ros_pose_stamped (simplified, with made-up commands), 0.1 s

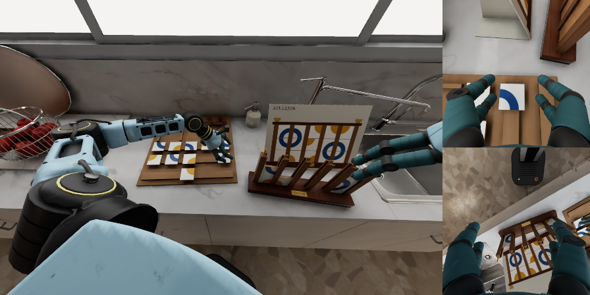R 380 -158 1306, 0 0 -100, 0 100 0, 112, tips 19 -66 131, 19 66 131, -19 66 131, -19 -66 131. L 502 248 1013, 34 -48 -81, -83 -56 -2, 66, tips 18 41 131, 19 -41 131, -19 -41 131, -19 42 131. Base. Head 32 49. Camera 120 42 1532, 56 34 -75, 52 -85 0
right_pose: {position: {x: 0.3802, y: -0.1577, z: 1.3064}, orientation: {x: 0.000, y: -1.000, z: 0.000, w: 0.001}}
right_gripper: {position: 0.1117}
right_thumb: {thumb_x: 0.0186, thumb_y: -0.0659, thumb_z: 0.1312}
right_index: {index_x: 0.0186, index_y: 0.0657, index_z: 0.1312}
right_middle: {middle_x: -0.0186, middle_y: 0.0657, middle_z: 0.1312}
right_ring: {ring_x: -0.0186, ring_y: -0.0657, ring_z: 0.1312}
left_pose: {position: {x: 0.5019, y: 0.2480, z: 1.0131}, orientation: {x: 0.840, y: -0.446, z: 0.277, w: 0.136}}
left_gripper: {position: 0.0665}
left_thumb: {thumb_x: 0.0183, thumb_y: 0.0414, thumb_z: 0.1312}
left_index: {index_x: 0.0186, index_y: -0.0413, index_z: 0.1312}
left_middle: {middle_x: -0.0186, middle_y: -0.0415, middle_z: 0.1311}
left_ring: {ring_x: -0.0186, ring_y: 0.0416, ring_z: 0.1312}
base: {forward: 0.0000, left: 0.0000, turn_left: 0.000}
head: {pan: 0.550, tilt: 0.849}

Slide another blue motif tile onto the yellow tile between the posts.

right_pose: {position: {x: 0.3800, y: -0.1579, z: 1.3065}, orientation: {x: 0.000, y: -1.000, z: 0.000, w: 0.001}}
left_pose: {position: {x: 0.5120, y: 0.2559, z: 1.0072}, orientation: {x: 0.834, y: -0.447, z: 0.287, w: 0.150}}
left_thumb: {thumb_x: 0.0183, thumb_y: 0.0415, thumb_z: 0.1312}
left_index: {index_x: 0.0186, index_y: -0.0417, index_z: 0.1313}
left_middle: {middle_x: -0.0186, middle_y: -0.0418, middle_z: 0.1312}
left_ring: {ring_x: -0.0186, ring_y: 0.0418, ring_z: 0.1312}
base: {forward: 0.0001, left: 0.0003, turn_left: 0.000}
